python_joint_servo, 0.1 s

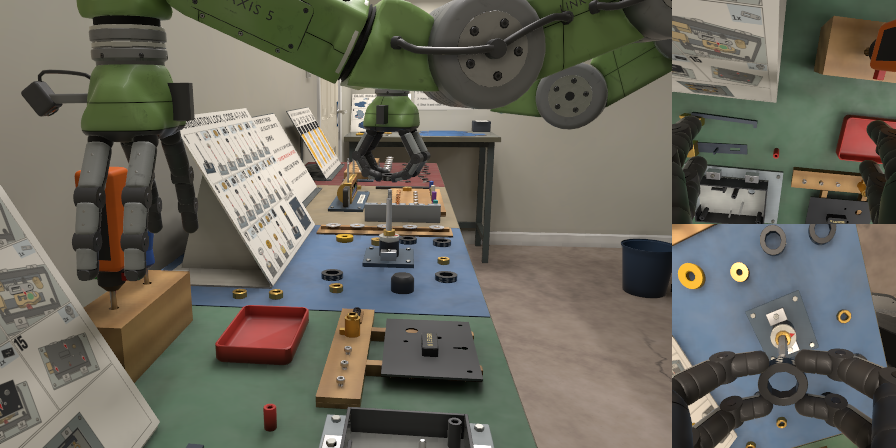R joints -8 -30 76 71 112 157 -67, 428 -145 144, 0 0 -100, -99 -14 0, 17, tips 18 -18 130, 18 16 130, -18 16 130, -18 -17 131. L joints 42 -36 94 57 116 152 -163, 344 435 178, 0 0 -100, 54 -84 0, 126, tips 18 74 147, 18 -74 147, -18 -74 147, -18 74 147. Torso joints 795. Base. Camera -80 744 306, 56 -80 -23, -82 -58 -1
right.servo_j([-0.145, -0.525, 1.318, 1.236, 1.959, 2.744, -1.176])
right.gripper.move(0.017)
right.move_thumb(0.018, -0.018, 0.130)
right.move_index(0.018, 0.016, 0.130)
right.move_middle(-0.018, 0.016, 0.130)
right.move_ring(-0.018, -0.017, 0.131)
left.servo_j([0.734, -0.636, 1.643, 0.989, 2.031, 2.655, -2.841])
left.gripper.move(0.126)
left.move_thumb(0.018, 0.074, 0.147)
left.move_index(0.018, -0.074, 0.147)
left.move_middle(-0.018, -0.074, 0.147)
left.move_ring(-0.018, 0.074, 0.147)
torso.move(0.795)
base.move(0.000, 0.000, 0.000)

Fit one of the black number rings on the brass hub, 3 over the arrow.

right.servo_j([-0.146, -0.504, 1.262, 1.263, 1.976, 2.724, -1.133])
right.gripper.move(0.002)
right.move_thumb(0.018, -0.017, 0.130)
right.move_index(0.018, 0.012, 0.129)
right.move_middle(-0.018, 0.013, 0.129)
right.move_ring(-0.018, -0.012, 0.129)
left.servo_j([0.734, -0.635, 1.642, 0.988, 2.031, 2.655, -2.840])
